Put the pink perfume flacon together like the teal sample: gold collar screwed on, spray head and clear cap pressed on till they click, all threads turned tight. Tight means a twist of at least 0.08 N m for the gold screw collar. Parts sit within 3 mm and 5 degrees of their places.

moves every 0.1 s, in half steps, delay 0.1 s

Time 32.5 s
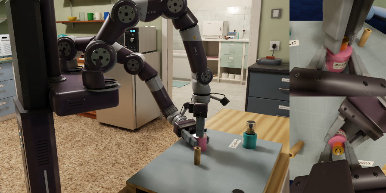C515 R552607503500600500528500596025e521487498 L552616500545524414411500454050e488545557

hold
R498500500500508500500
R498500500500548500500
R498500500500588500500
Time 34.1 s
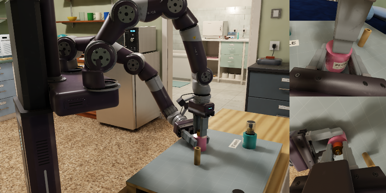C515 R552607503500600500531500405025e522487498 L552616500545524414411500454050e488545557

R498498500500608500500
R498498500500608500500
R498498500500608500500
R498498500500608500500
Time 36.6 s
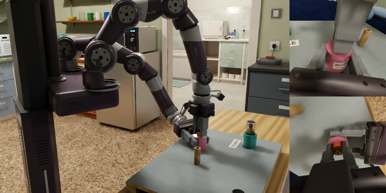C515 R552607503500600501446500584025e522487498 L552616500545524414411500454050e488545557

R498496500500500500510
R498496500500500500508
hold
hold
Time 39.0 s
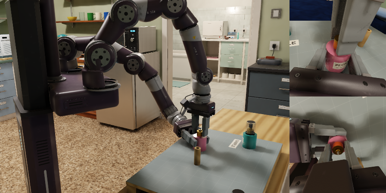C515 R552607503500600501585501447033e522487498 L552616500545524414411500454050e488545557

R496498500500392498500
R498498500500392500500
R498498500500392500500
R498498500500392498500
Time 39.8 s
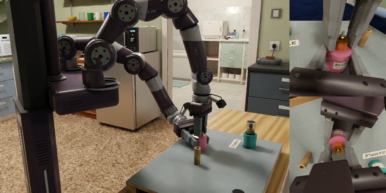C515 R552607503500600501545499589030e522487498 L552616500545524414411500454050e488545557

R498500500500486498500
R498500500500544500500
R498500500500590500500
R498500500500606500500
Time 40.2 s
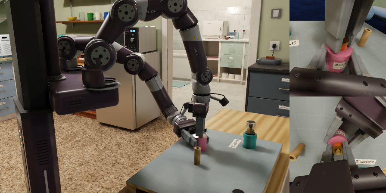C515 R552607503500600501550500587024e522487498 L552616500545524414411500454050e488545557

R498500500500610500500
R498500500500610500500
R498500500500610500500
R498500500500610500500
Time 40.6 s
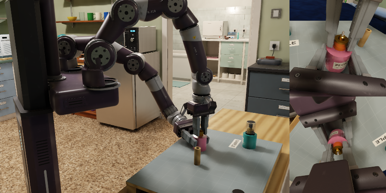C515 R552607503500600501598500521024e522487498 L552616500545524414411500454050e488545557

R498498500500610500500
R498498500500610500500
R498498500500610500500
R498498500500608500500
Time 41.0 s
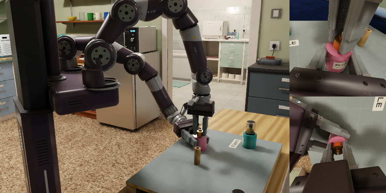C515 R552607503500600501581500441024e522487498 L552616500545524414411500454050e488545557

R498498500500608500500
R498498500500608500500
R498498500500608500500
R498498500500608500500
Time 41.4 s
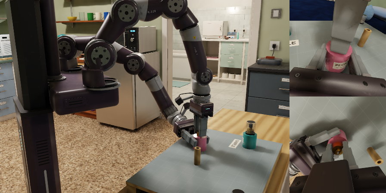C515 R552607503500600500511500401024e522487498 L552616500545524414411500454050e488545557

R498498500500608500500
R498498500500608500500
R498498500500608500500
R498498500500608500500
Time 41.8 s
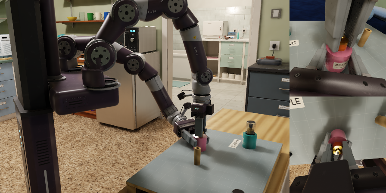C515 R552607503500600500434500425024e522487498 L552616500545524414411500454050e488545557

R498498500500608500500
R498498500500608500500
R498498500500608500500
R498498500500608500500
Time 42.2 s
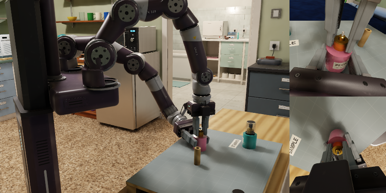C515 R552607503500600500400500499024e522487498 L552616500545524414411500454050e488545557

R498498500500608500500
R498498500500608500500
R498498500500602500500
R498498500500562500500
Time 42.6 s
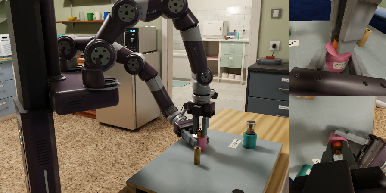C515 R552607503500600501432499573024e522487498 L552616500545525414411500454050e488545557

R498498500500520500500
hold
hold
R498496500500500500510
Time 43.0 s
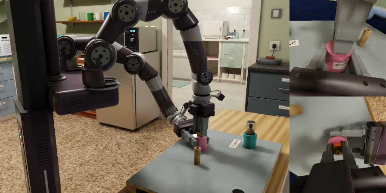C515 R552607503500600501446499584024e522487498 L552616500545525414411500454050e488545557

R498496500500500500508
hold
R496498502
R496498502500476498500
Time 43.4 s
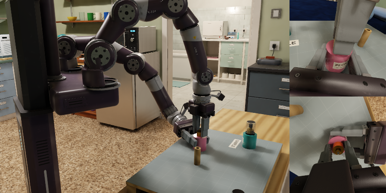C515 R552607503500600501446499584032e522487498 L552616500545524414411500454050e488545557

R498498500500432498500
R498498500500404500500
R498498500500396500500
R498498500500394500500
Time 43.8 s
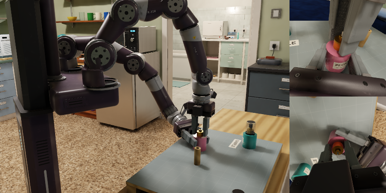C515 R552607503500600501406500535032e522487498 L552616500545524414411500454050e488545557

R498498500500394498500
R498498502500396498500
R498498502500396500500
R498498500500394500500
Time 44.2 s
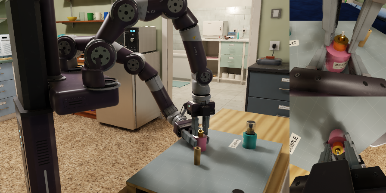C515 R552607503500600501410500456032e522487498 L552616500545524414411500454050e488545557

R498498500500394500500
R498498500500396500500
R498498500500396498500
R498498500500394498500
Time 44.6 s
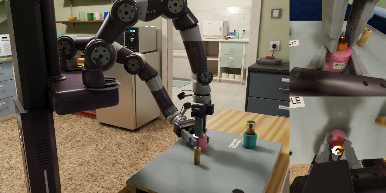C515 R552607503500600501470501405032e522487498 L552616500545524414411500454050e488545557

R496498500498394500500
R496498500498396500500
R498498502500396500500
R498498502500394500500
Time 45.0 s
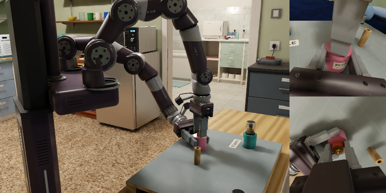C515 R552607503500600500549501413032e522487498 L552616500545524414411500454050e488545557

R498498500500394498500
R498498500500420498467
R498500500500462500500
R498500500500512500500
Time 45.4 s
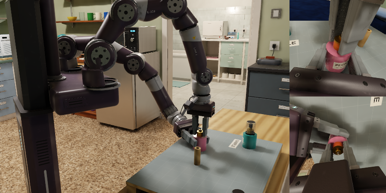C515 R552607503500600501589500454025e522488498 L552616500545524414411500454050e488545557

R498500500500560500500
R498500500500588500500
R498500500500596500500
R498500500500598500500
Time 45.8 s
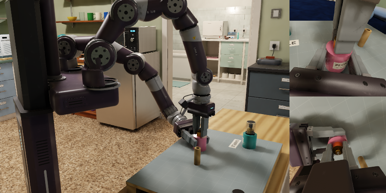C515 R552607503500600501550500413025e522488498 L552616500545524414411500454050e488545557

R498500500500596500500
R498500500500596500500
R498500500500596500500
R498500500500596500500
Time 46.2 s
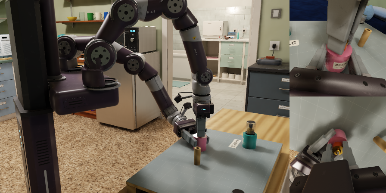C515 R552608503500600500479500402025e522488498 L552616500545524414411500454050e488545557

R498498500500596500500
R498498500500596500500
R498498500500596500500
R498498500500586500500
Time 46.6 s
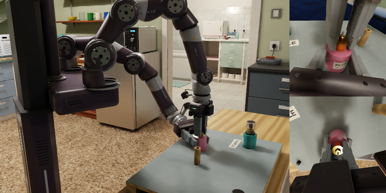C515 R552608503500600500419500442025e522488498 L552616500545524414411500454050e488545557

R498498500500572500500
R498498500500564500500
R498498500500560500500
R498498500500560500500
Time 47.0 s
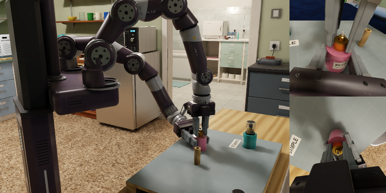C515 R552608503500600500401500490025e522488498 L552616500545525414411500454050e488545557

R498498500500560500500
R498498500500546500500
R498498500500522500500
hold
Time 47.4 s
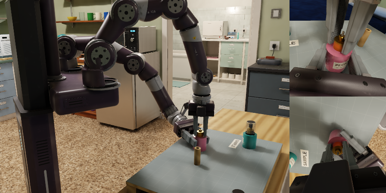C515 R552608503500600501402500521025e522488498 L552616500544524414411500455050e488545557

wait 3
R498500502
hold
hold
R498498500500500500500
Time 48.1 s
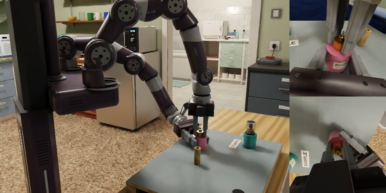C515 R552608503500600500402500521025e522488498 L552616500544524414411500454050e488545557

hold
hold
hold
R498498500500500500513
hold
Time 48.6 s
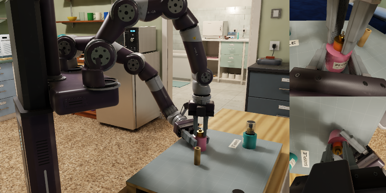C515 R552608503500600501402500521033e522488498 L552616500545524414411500454050e488545557

hold
hold
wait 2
R498482502500502498500
R498462502
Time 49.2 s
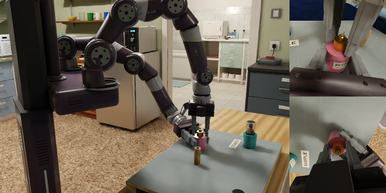C515 R552606503500600501402500522038e521487498 L552616500545524414411500454050e488545557

R498444502
R500434508
R510430534
R519436565500498502500
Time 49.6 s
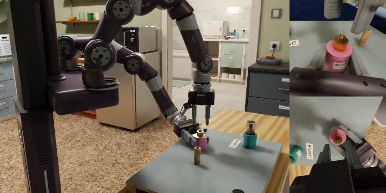C515 R553593506501600501402501522038e515477499 L552616500545524414411500454050e488545557

R528460589
R535484604500498500500
R535498608500498500500
R533508608500498500500
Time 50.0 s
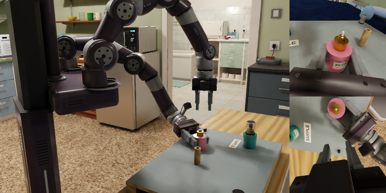C515 R561588528500600500402500520038e516480510 L552616500545524414411500454050e488545557

R531534597
R524564579502498498500
R517588555502496498500
R510596536
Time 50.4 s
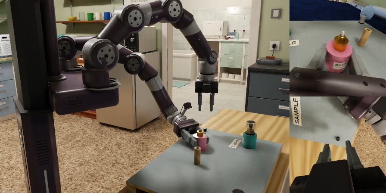C515 R566601545500600499402500518038e522495521 L552616500545524414411500454050e488545557

R505580522
R503556514
R500528508
hold
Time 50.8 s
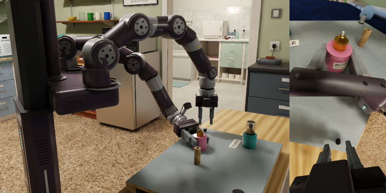C515 R568614548500600499402500518038e525507524 L552616500545524414411500454050e488544557

R496500500
hold
R498502500
R498516502
